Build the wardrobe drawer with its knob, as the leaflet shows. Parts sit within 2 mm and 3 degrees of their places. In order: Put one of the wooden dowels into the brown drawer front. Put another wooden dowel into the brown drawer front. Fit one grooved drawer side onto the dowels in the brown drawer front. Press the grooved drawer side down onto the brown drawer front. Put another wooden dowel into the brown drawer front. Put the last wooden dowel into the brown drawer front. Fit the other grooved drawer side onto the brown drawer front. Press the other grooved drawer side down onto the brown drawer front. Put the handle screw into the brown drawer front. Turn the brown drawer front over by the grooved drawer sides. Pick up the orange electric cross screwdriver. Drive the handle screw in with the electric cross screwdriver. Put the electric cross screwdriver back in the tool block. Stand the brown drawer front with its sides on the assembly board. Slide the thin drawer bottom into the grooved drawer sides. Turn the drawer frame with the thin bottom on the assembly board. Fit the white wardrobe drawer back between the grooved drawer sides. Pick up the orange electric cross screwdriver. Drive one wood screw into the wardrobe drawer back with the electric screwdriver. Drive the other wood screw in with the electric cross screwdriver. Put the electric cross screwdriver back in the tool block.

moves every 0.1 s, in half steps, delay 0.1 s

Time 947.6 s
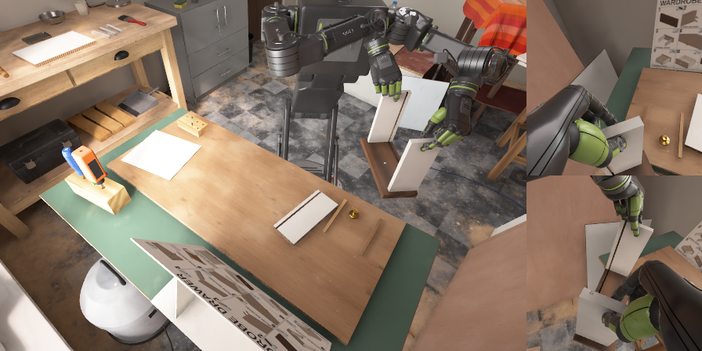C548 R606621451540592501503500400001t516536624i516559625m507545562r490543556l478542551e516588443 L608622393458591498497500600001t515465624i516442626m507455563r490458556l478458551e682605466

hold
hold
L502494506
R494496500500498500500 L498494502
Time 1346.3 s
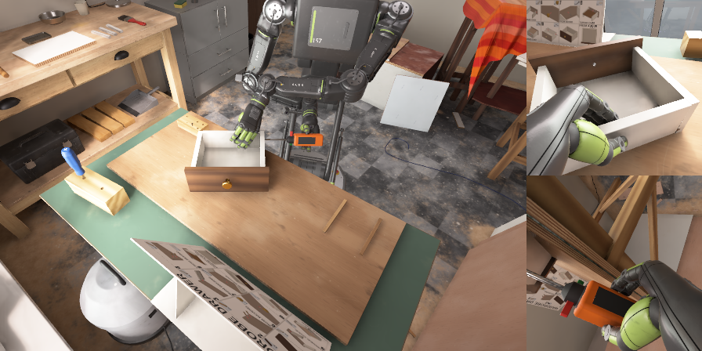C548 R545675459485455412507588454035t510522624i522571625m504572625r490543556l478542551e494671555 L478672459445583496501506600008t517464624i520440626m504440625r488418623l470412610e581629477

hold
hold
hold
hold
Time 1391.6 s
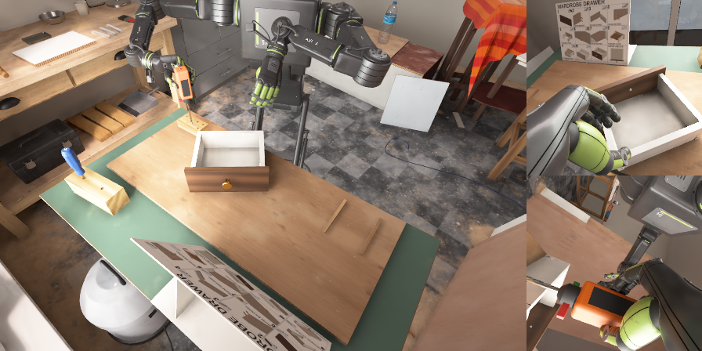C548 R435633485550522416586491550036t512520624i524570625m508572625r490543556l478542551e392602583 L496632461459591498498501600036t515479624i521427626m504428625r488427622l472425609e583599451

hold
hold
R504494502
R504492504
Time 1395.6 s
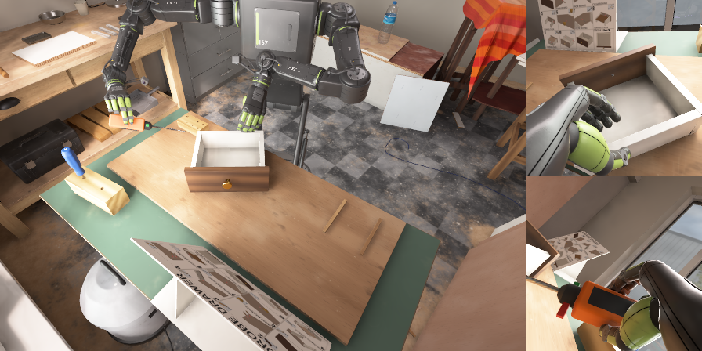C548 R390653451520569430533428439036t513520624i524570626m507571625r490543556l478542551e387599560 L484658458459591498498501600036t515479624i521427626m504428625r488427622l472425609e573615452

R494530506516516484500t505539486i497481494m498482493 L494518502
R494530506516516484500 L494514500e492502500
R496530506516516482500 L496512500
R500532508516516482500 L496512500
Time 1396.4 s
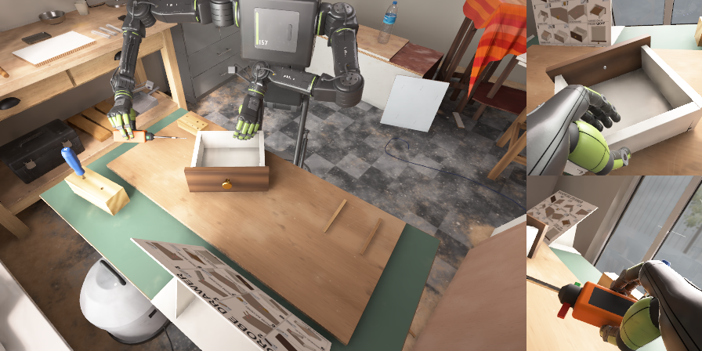C548 R388668454523579443500441419036t512520624i523571625m506572625r490543556l478542551e387600559 L481665458459591498498501600036t515479624i521427626m504428625r488427622l472425609e571618453

R514516506508508492500 L496514502
R518508506504504496500 L496512500
R520502504502502500500 L496512500
R520498502 L496512502
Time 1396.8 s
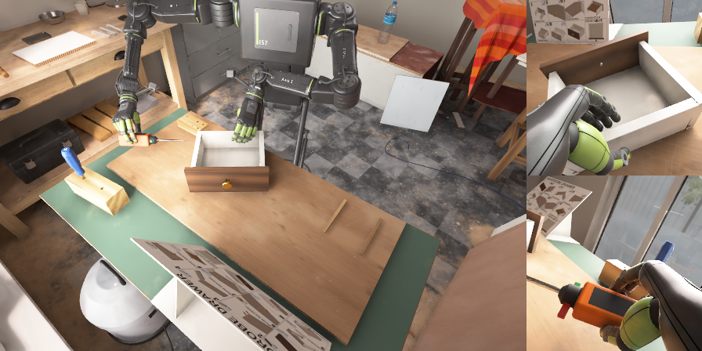C548 R390673455526581447491448415036t511520624i523571625m505572625r490543556l478542551e387601559 L479669458459591498498501600036t515479624i521427626m504428625r488427622l472425609e569620454

R516496500 L498508502
R512496502 L500504502
R508498502
R504496502t505539486
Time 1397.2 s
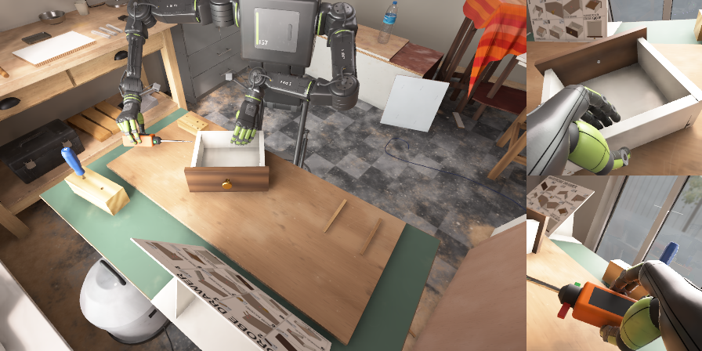C548 R393673455525581447491448415036t511520624i523571625m505572625r490543556l478542551e387601559 L478671458459591498498501600036t515479624i521427626m504428625r488427622l472425609e568622455

hold
hold
hold
hold
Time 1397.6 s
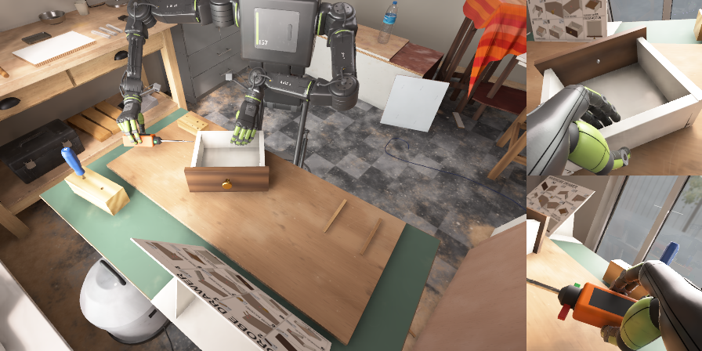C548 R393674455525581447491448415036t510520624i523570625m505572625r490543556l478542551e387601559 L478671458459591498498501600036t515479624i521427626m504428625r488427622l472425609e568622455

L502498500
hold
L504498500
hold
hold
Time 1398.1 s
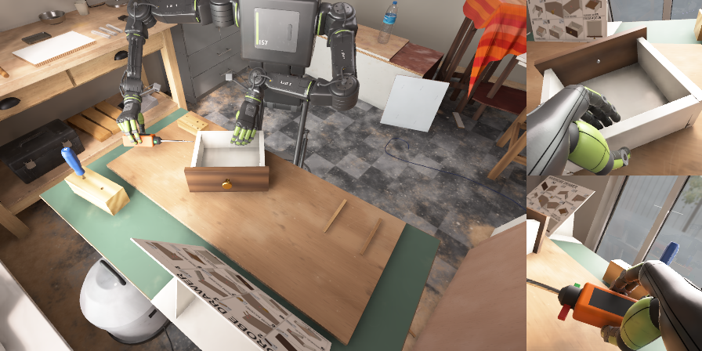C548 R393673455525581447491448415036t510520624i523570625m505572625r490543556l478542551e387601559 L478671458459591498498501600036t515479624i521427626m504428625r488427622l472425609e569622455

hold
R504496502500500498500t508545481i498477492m500478491 L502496504498500502500t500496500i500506500m500505500r500505500l500506500
R506496502t508546480 L500494504496500502500
R510494502500498498500t508547480 L498494506494502500500t500496500i500506500m500505500r500505500l500506500
R512494502500496498500 L498494506494502500500t500496500i500506500m500505500r500505500l500505500
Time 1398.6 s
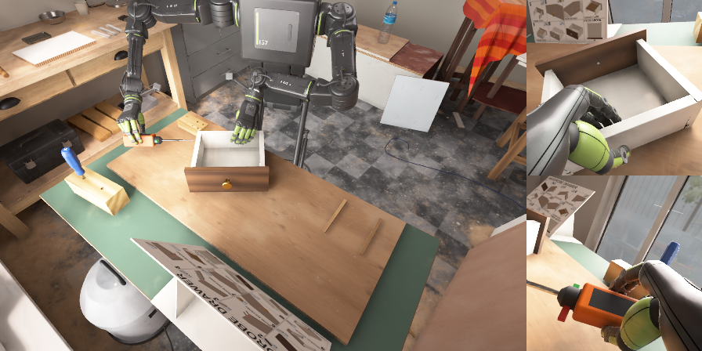C548 R394673455527581448491448415035t509521624i524570625m507572625r490543556l478542551e387601559 L478671458458591496498503600028t515475624i521433626m504433625r488432622l472431609e568622455

R512494502m498477490 L500496504496500500500t500496500i500506500m500505500r500505500l500505500
R510496502500498498500t510547479 Lt500496500i500506500m500505500r500505500l500505500
R510496502 Lt500496500i500506500m500505500r500505500l500505500
R510494502 Lt500495500i500501500m500505500r500505500l500505500
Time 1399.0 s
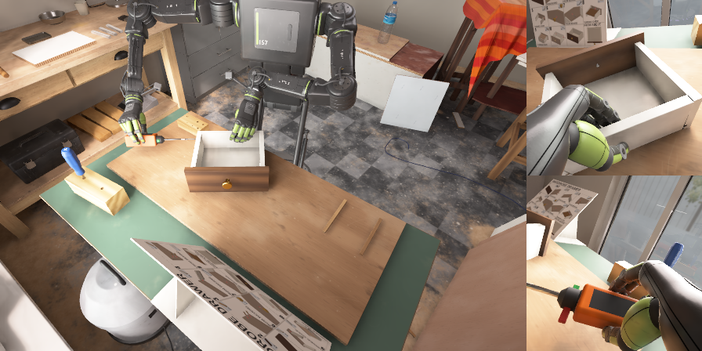C548 R396673455528581448492448415035t508520624i524569625m505572625r490543556l478542551e387601559 L478670459459591495498505600019t515471624i521438626m504438625r488437622l472436609e567622455

R508494502 Lt500495500i500500499m500501500r500505500l500505500
L502498504t500495500m500499500r500501500l500505500
R504496502t512547479 Lt500495500l500503500
Lt501484494i500510497m500506498r500504498l501501500
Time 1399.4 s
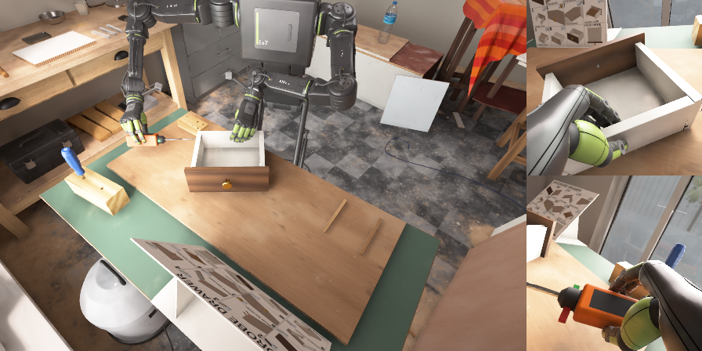C548 R397673455529581448492448415035t508520624i524569625m505572625r490543556l478542551e387601559 L478670458459591494498505600013t515467625i521439625m504439626r488440622l472441609e567622455

Lt504468484i499519493m501511495r500506498l501503499
Lt506457473i499526488m501515493r501508497l501504499
Lt506458475i499525489
hold
Ll501504499
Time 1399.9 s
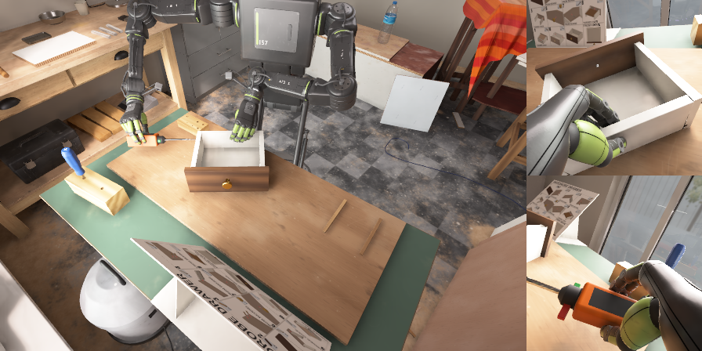C548 R397673455529581448492448415035t511520624i524570625m505571625r490543556l478542551e387601559 L477670459459591495499505600008t515464624i519441625m504440625r488441622l472441609e567622455

hold
Li500525488
hold
Lr500492500l498492500
Lm500513494r501488501l498482501
Lr502488500l498482501
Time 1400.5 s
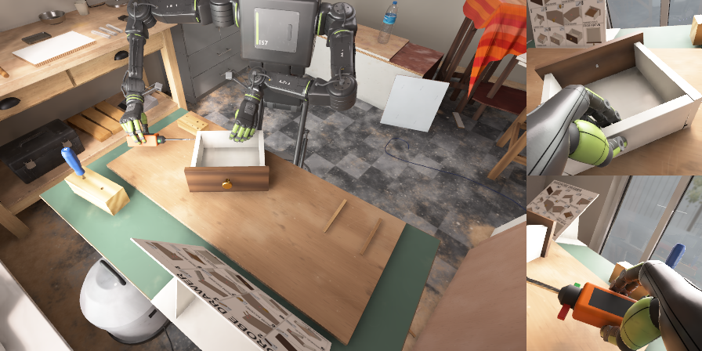C548 R397673455529581448492448415035t511520624i524570625m505571625r490543556l478542551e387601559 L477671459458591495499505600008t516464624i522441625m504441625r488440622l472440609e567622455

Li497522490r501487500l502487500
Lr500486500l502493500
Lr499489500l501496500
Lt501458474i490523489r499495500l499497500
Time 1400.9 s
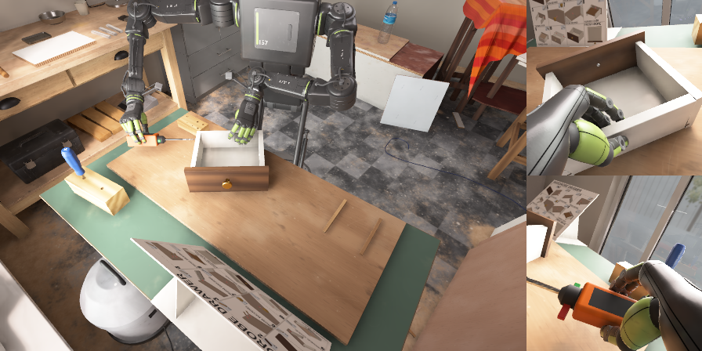C548 R397673455529581448492448415035t511520624i524570625m505571625r490543556l478542551e387601559 L478671459459591495498505600008t520465624i529442625m504441625r489422622l472421610e567622455

Ll498496500
hold
hold
hold
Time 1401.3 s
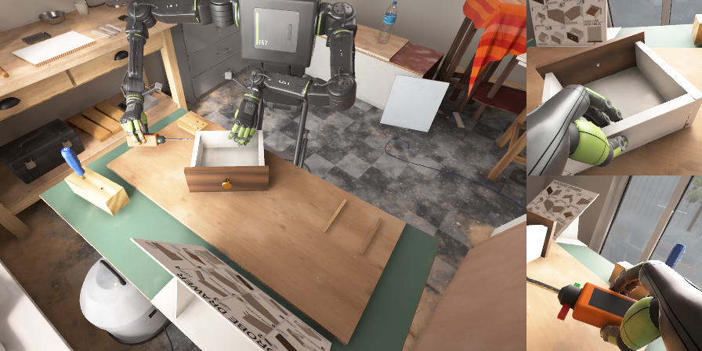C548 R397673455529581448492448415035t511520624i524570625m505571625r490543556l478542551e387601559 L477671459459591495498505600008t518464624i525440625m503440625r488417622l470415610e567622455

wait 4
R504498504t509548479i497477492m501478491
R504500504
hold
R502496502
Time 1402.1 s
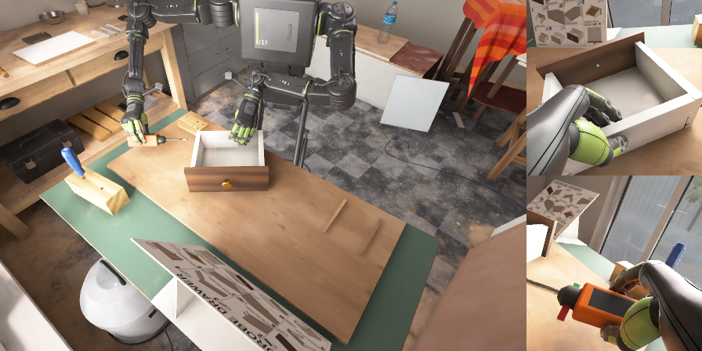C548 R397674456529581448492449415035t511520624i524570625m507571625r490543556l478542551e387601559 L477671459459591494498505600008t518464624i525440625m503440625r488417622l470415610e567622455

R502496502
hold
hold
R504496502
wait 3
R502496502
hold
R500496502
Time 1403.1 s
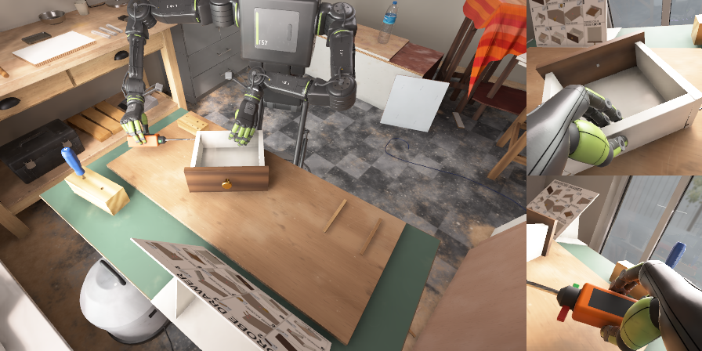C548 R397674456529581448492448415035t510520624i524570625m508571625r490543556l478542551e387601559 L477671459459591494498505600008t518464624i525440625m503440625r488417622l470415610e567622455

hold
R500494500
R500492498
R502492498
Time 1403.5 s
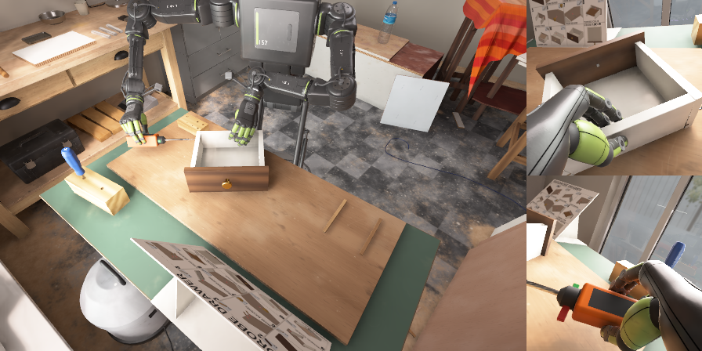C548 R396674455529581448492448415035t510520624i524570625m508571625r490543556l478542551e387601559 L477671459459591494498505600008t518464624i525440625m503440625r488417622l470415610e567622455

R504494498
R504494498t511548478
R502494498
hold
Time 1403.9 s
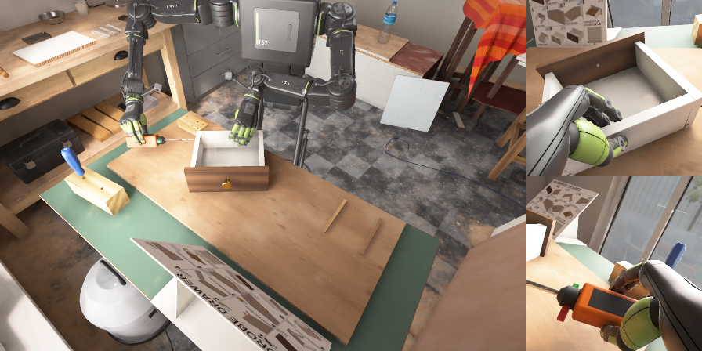C548 R396674455529581448492448415035t511520624i524570625m508571625r490543556l478542551e387601558 L477671459459591494498505600008t518464624i525440625m503440625r488417622l470415610e567622455

R502494500
hold
R504494502
hold
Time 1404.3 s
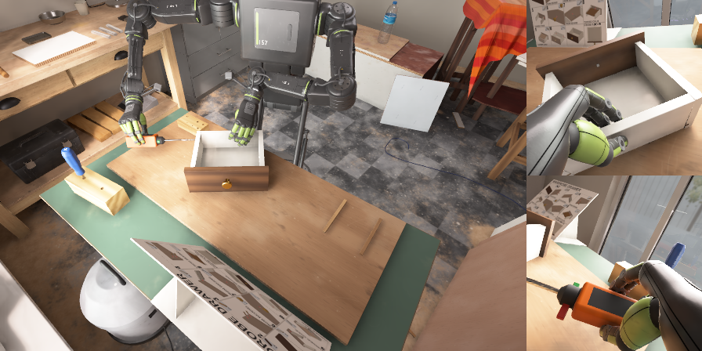C548 R396674454529581448492448415035t512520624i524570625m508571625r490543556l478542551e387601558 L477671459459591494498505600008t518464624i525440625m503440625r488417622l470415610e567622455

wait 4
R502498504
R502498506
hold
R504496504
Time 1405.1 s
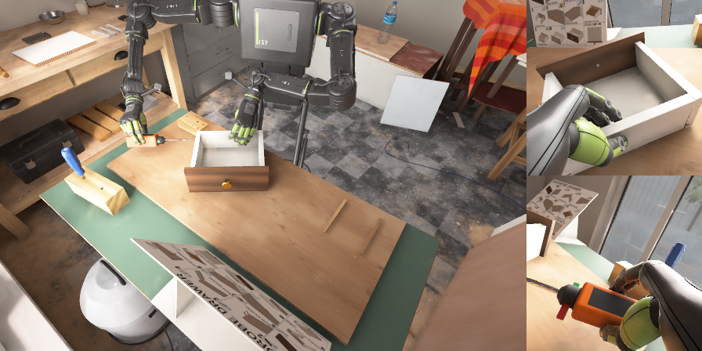C548 R396674455529581448492448415035t512520624i524570625m508571625r490543556l478542551e387601558 L477671459459591494498505600008t518464624i525440625m503440625r488417622l470415610e567622455

R504498504
hold
hold
R504494502
R506494502
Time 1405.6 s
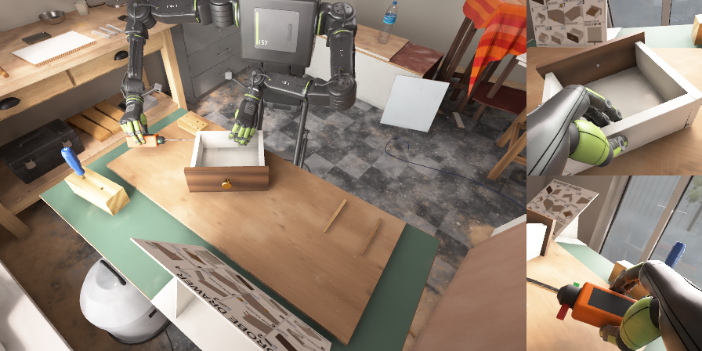C548 R396674455529581448492448415035t512520624i524570625m508571625r490543556l478542551e387601558 L477671459459591494498505600008t518464624i525440625m503440625r488417622l470415610e567622455

R508496502
R508496502
hold
R504494502
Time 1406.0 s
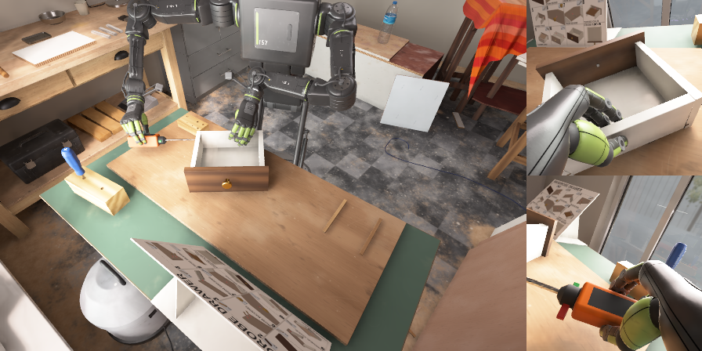C548 R397674455529581448492448415035t512520624i524570625m508571625r490543556l478542551e387601559 L477671459459591494498505600008t518464624i525440625m503440625r488417622l470415610e567622455

R504496502
R504496502
hold
hold
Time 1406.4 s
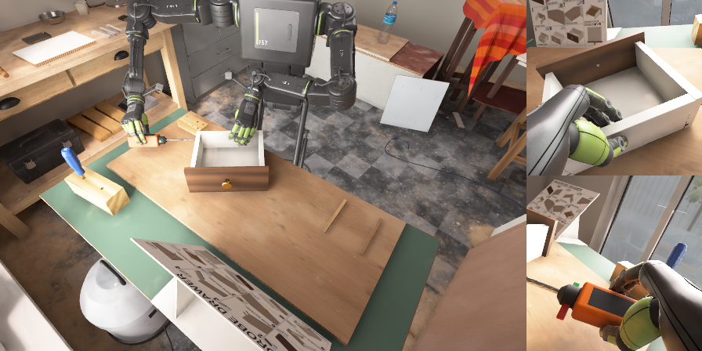C548 R397674455529581448492448415035t512520624i524570625m508571625r490543556l478542551e387601559 L477671459459591494498505600008t518464623i525440625m503440625r488417622l470415610e567622455

hold
R504494502
R506496502
R508496502
R508496502 L504498502
R508494502 Le498494498
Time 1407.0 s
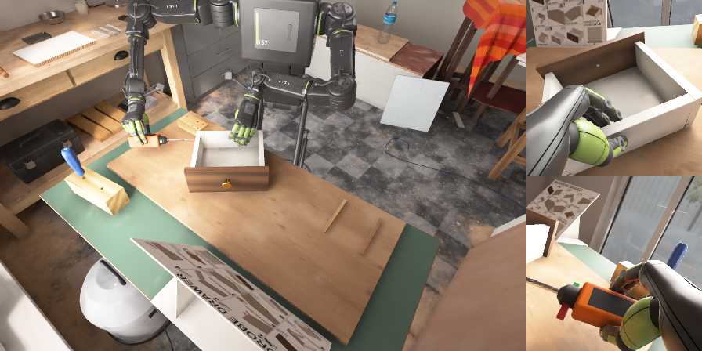C548 R398674455529581448492448415035t512520624i524570625m508571625r490543556l478542551e387601559 L477671459458591494498505600008t518463623i525440625m503440625r488417622l470415610e567622455

R508496504
R510496502
R510496502
R510494502 L502500502
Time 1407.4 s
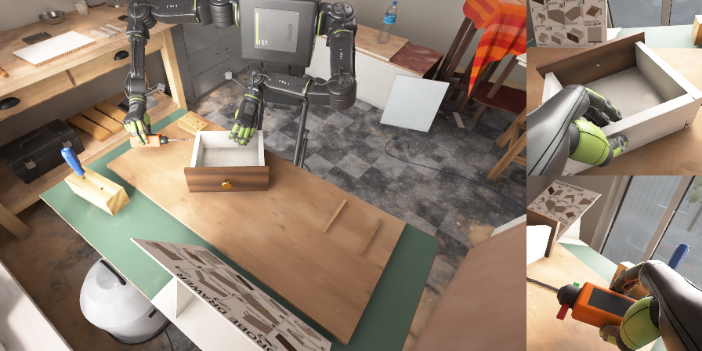C548 R399674455529581448492448415035t512520624i524570625m508571625r490543556l478542551e387601559 L477671459458591494498505600008t518463623i525440625m503440625r488417622l470415610e567621455

R508496502
R508496502
R508496500
R508494500 L504502500
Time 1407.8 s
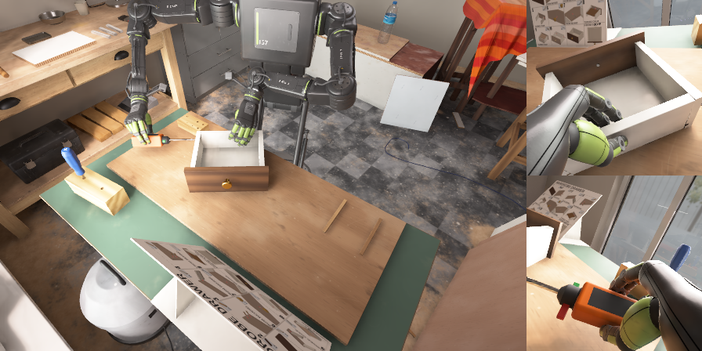C548 R401674455529581448492449415035t512520624i524570625m508571625r490543556l478542551e387602559 L477671459458591494498505600008t518463623i525440625m503440625r488417622l470415610e567622455

hold
R504496502
R504496502
hold
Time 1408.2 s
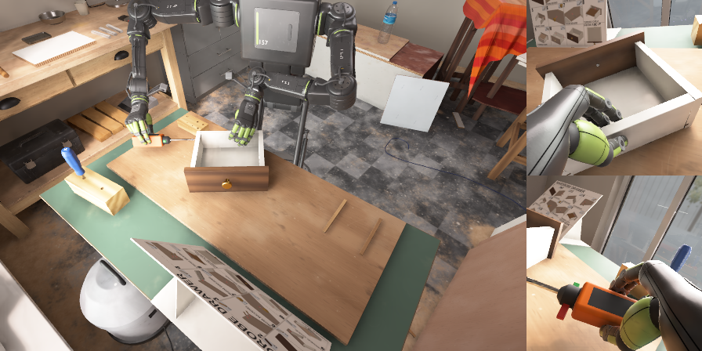C548 R401674455529581448492449415035t512520624i524570625m508571625r490543556l478542551e387602559 L477671459458591494498505600008t518463623i525440625m503440625r488417622l470415610e567622455

hold
L502502502
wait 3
R504496502
R506496502
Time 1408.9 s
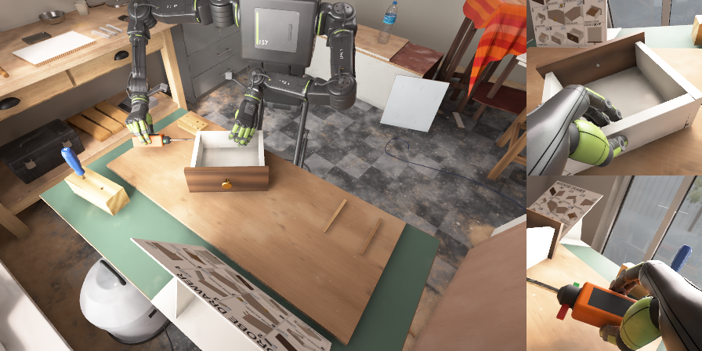C548 R401674455529581448492449415035t512520624i524570625m508571625r490543556l478542551e387602559 L477671459458591494498506600008t518463623i525440625m503440625r488417622l470415610e567622455

R508496502
R508496500
R510498500 L500504502
R512498500498500500500
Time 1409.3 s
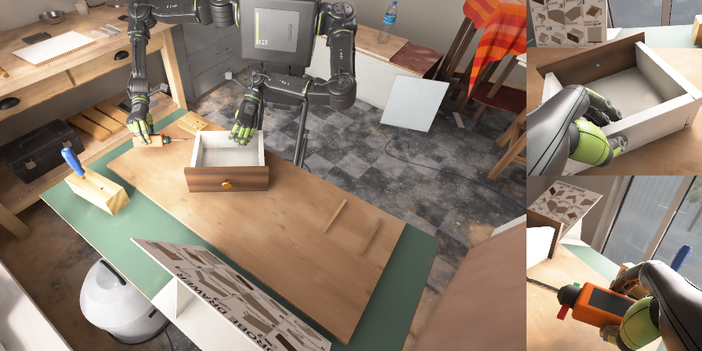C548 R401674455528581448491449415035t512520624i524570625m508571625r490543556l478542551e387602559 L477671459458591494498506600008t518463623i525440625m503440625r488417622l470415610e567622455

R514496500
R514496500
R516498500 L498504502
R518498500
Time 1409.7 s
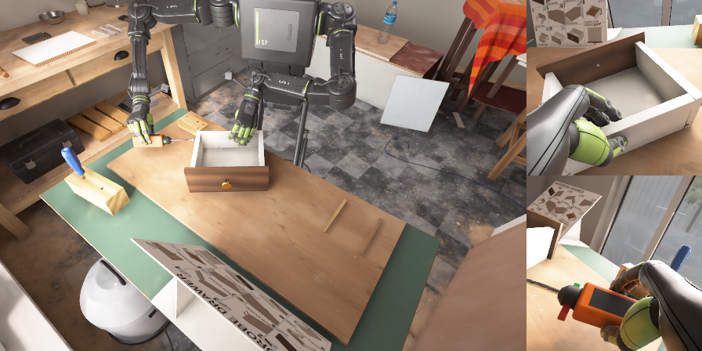C548 R402674455528580447491448415035t510520624i524570625m508571625r490543556l478542551e387602559 L477671459459591494498506600008t518463623i525440625m503440625r488417622l470415610e567622455

hold
hold
hold
R518498500 L496504500
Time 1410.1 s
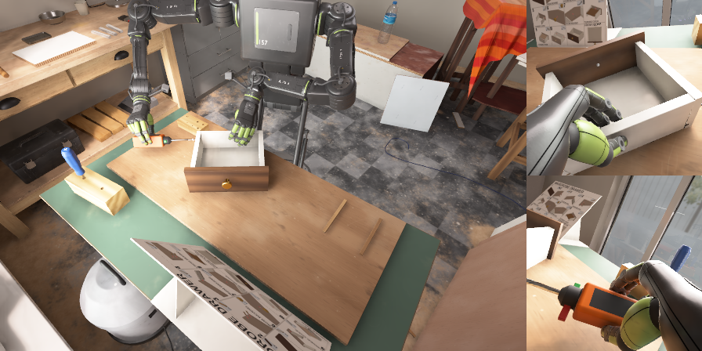C548 R402674455528580447491448415035t510520624i523570625m507571625r490543556l478542551e387602559 L477671459459591494498506600008t517463623i525440625m503440625r488417622l470415610e567622455

hold
L496506502
Rt513548478m498478491
hold
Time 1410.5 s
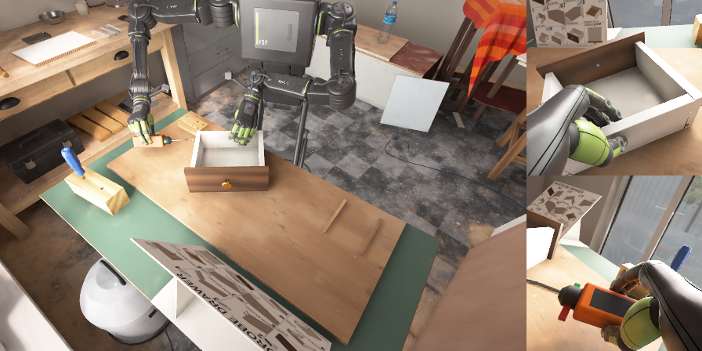C548 R402674455528580447490448415035t510520624i523570625m507571625r490543556l478542551e387602559 L477671459459591494498506600008t517463623i525440625m503440625r488417622l470415610e567622455

L494506502
hold
L494506502
hold
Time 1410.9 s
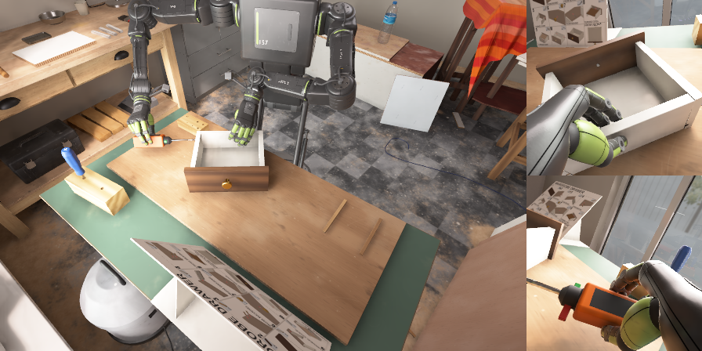C548 R403674455528580447491448415035t510520624i523570625m506571625r490543556l478542551e387602559 L477671459459591494498506600008t517463623i525440625m503440625r488417622l470415610e566622455

hold
R516496500 L492506502500502502500
hold
hold
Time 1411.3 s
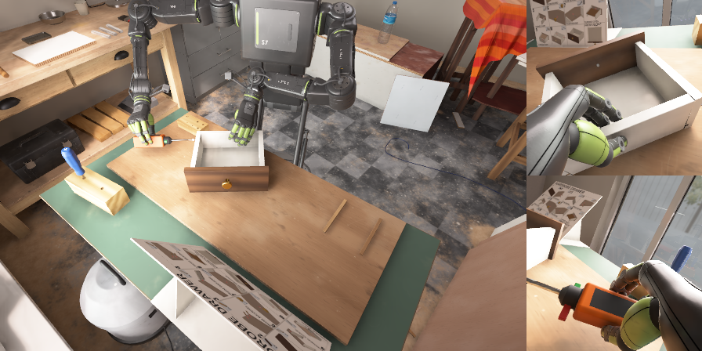C548 R403674455528580447491447415035t510520624i523570625m506571625r490543556l478542551e387602559 L477671459458591494498506600008t517463623i524440625m503440625r488417622l470415610e566622455

R516498498
L490508502
hold
R516498500
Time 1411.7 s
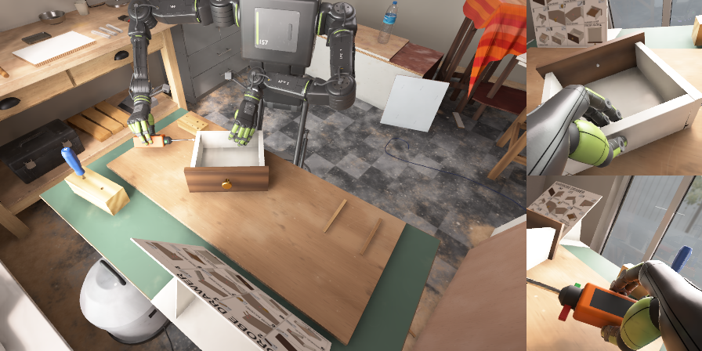C548 R403674455528580447491447415035t510520624i523570625m506571625r490543556l478542551e388602559 L477671459458591494498506600008t517463623i524440625m503440625r488417622l470415610e566622455

hold
L490508502
hold
L488508502
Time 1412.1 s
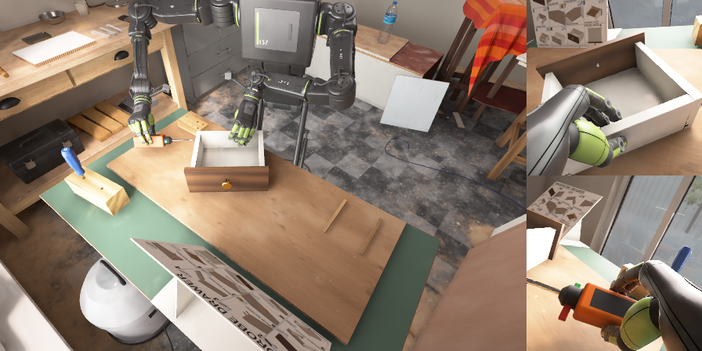C548 R403674455528580447491447415035t510520624i523570625m506571625r490543556l478542551e387602559 L477671459458591494498506600008t517463623i524440625m503440625r488417622l470415610e566622455

R516498498
hold
hold
hold
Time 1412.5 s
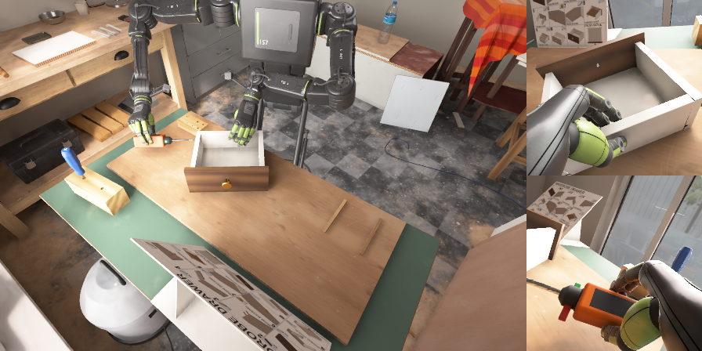C548 R403674455528580447491447415035t510520624i523570625m506571625r490543556l478542551e387602559 L477671459458591493497506600008t516463623i524440625m503440625r488417622l470415610e566622455

hold
Rt514548478m499478492
hold
hold
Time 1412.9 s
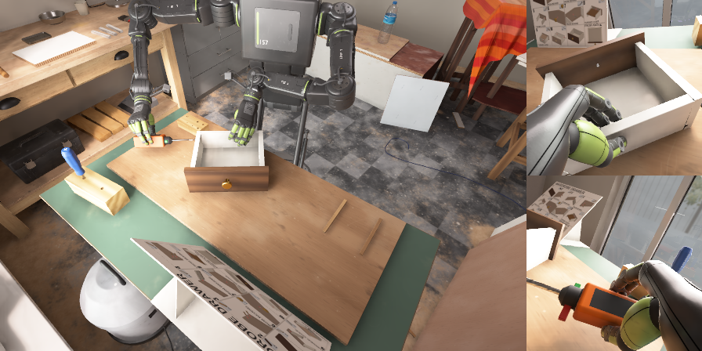C548 R403674455528580447491447415035t510520624i523570625m506571625r490543556l478542551e387602559 L477671459458591493497506600008t516463623i524440625m503440625r488417622l470415610e566622455

hold
hold
hold
hold
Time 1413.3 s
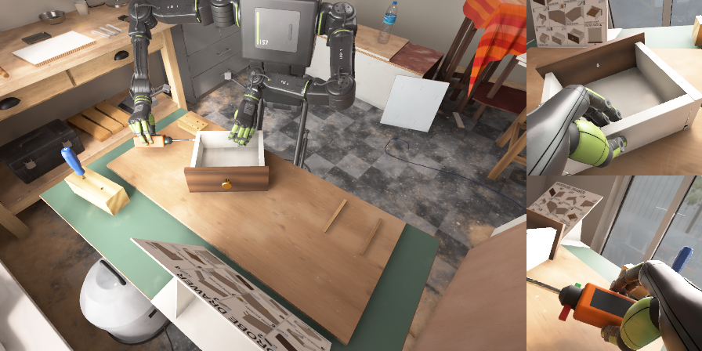C548 R403674455528580447491447415035t510520624i523570625m505571625r490543556l478542551e387602559 L477671459458591493497506600008t516463623i524440625m503440625r488417622l470415610e566622455

hold
hold
hold
hold
